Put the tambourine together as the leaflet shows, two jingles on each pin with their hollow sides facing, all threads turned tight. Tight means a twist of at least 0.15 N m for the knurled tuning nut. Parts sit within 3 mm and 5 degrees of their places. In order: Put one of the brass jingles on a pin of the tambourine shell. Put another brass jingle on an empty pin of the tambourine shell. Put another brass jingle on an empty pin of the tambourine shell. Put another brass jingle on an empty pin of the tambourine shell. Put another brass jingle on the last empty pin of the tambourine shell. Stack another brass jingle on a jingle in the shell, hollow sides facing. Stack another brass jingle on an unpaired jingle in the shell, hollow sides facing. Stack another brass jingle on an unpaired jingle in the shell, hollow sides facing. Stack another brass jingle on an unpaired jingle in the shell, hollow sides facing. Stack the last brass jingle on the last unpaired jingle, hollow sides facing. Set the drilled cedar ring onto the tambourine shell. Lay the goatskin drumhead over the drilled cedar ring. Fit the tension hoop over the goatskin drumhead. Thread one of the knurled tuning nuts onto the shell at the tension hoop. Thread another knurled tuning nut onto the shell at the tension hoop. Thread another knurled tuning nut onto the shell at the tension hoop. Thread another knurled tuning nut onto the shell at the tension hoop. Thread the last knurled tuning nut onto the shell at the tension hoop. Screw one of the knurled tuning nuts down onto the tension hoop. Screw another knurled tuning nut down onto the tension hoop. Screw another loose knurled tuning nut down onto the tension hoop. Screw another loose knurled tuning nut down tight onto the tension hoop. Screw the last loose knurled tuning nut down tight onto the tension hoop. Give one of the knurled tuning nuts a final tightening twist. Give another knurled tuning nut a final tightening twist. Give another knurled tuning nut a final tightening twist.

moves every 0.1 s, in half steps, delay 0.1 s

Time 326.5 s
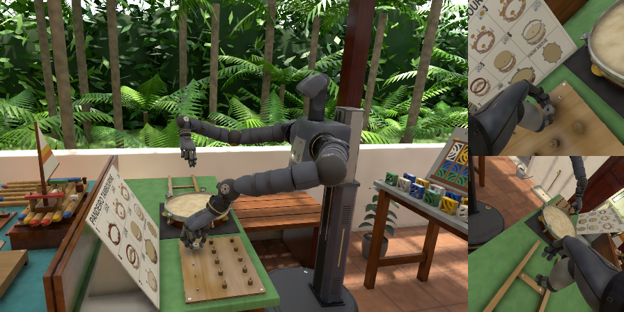C514 R449609627500600500536500407038t515520624i524573625m506573625r490540566l478539559e504585678 L473633478500600500599500514016t515469624i524438626m506438625r490460559l479460553e571561460

L496420508500492500500e504470502
L487430521500480500500r499499499l500499499
L474452535500464500500
L464478546500448500500
L457494554500436500500r500499499l500499499
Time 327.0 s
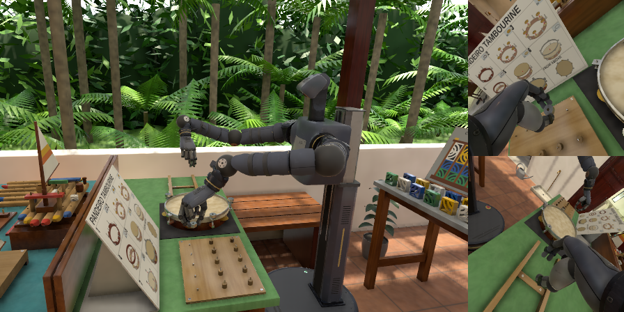C514 R449609627500600500536500407038t515520624i524573625m506573625r490540566l478539559e504585678 L469616484500600500594500533016t515469624i524438626m506438625r490458557l478459552e569554461

L455498556500432500500e401476559
L457498558500432500500e399478571
L457498560500432500500e400488581
L455500560500434500500e404498592
L455500558500434500500
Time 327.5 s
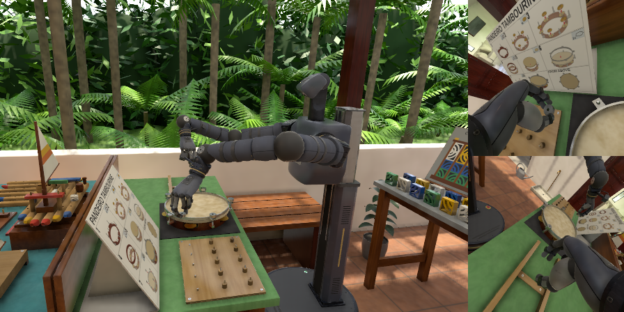C514 R449609627500600500536500407038t515520624i524573625m506573625r490540566l478539559e504585678 L457616499500600500556500583016t515469624i524438626m506438625r490457556l478458551e543549478

L455500558500432500500
L457498556498434500500
L462498552498440500500
L468498543500448500500
L479504529500462500500
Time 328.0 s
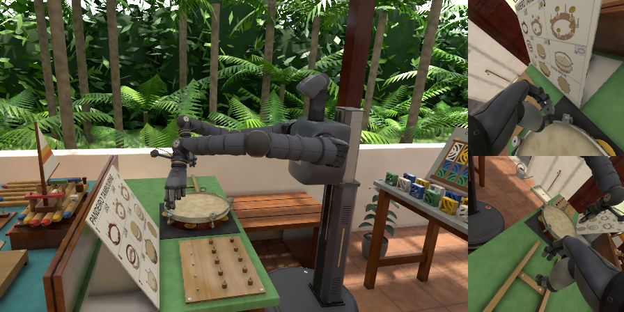C514 R449609627500600500536500407038t515520624i524573625m506573625r490540566l478539559e504585678 L446616514500600500499500600016t515469624i524438626m506438625r490457556l478458551e522554508

L489512516500482500500
L494512506500494502500
L496506500
hold
hold
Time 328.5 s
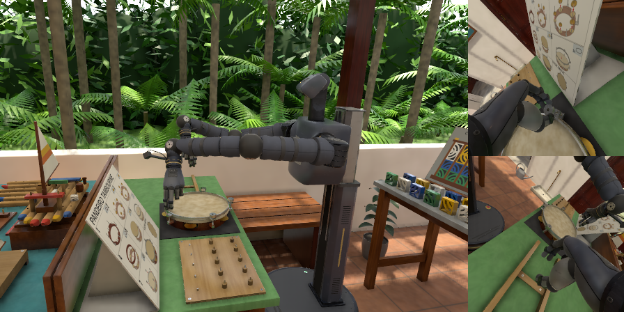C514 R449609627500600500536500407038t515520624i524573625m506573625r490540566l478539559e504585678 L443618518500600500486500599016t515469624i524438626m506438625r490457556l478458551e517560521

hold
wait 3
L500506500
L500514502
L500516502
L500514500
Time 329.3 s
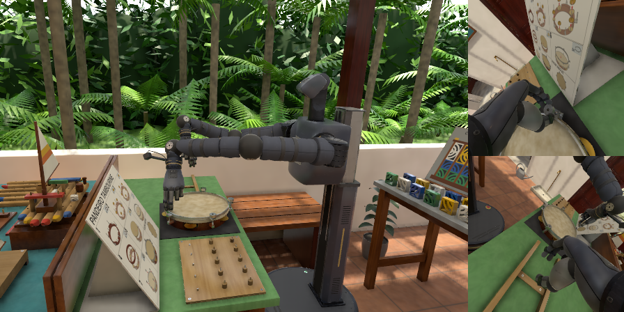C514 R449609627500600500536500407038t515520624i524573625m506573625r490540566l478539559e504585678 L443619518500600500486500599016t515469624i524438626m506438625r490457556l478458551e517561521

L500510500
L500508500
L500508500
L500508500
L500508500
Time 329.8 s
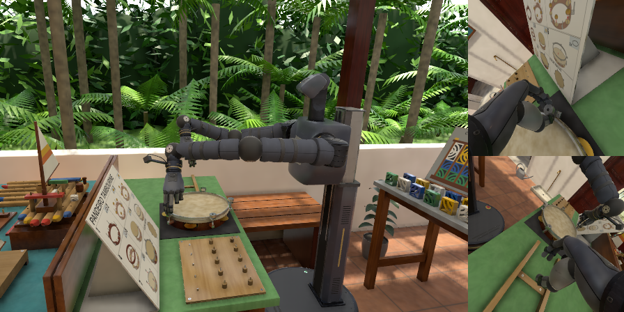C514 R449609627500600500536500407038t515520624i524573625m506573625r490540566l478539559e504585678 L443622518500600500486500599016t515469624i524438626m506438625r490457556l478458551e517563521

L500510500
Lt501485495m500505498
hold
hold
L500502500
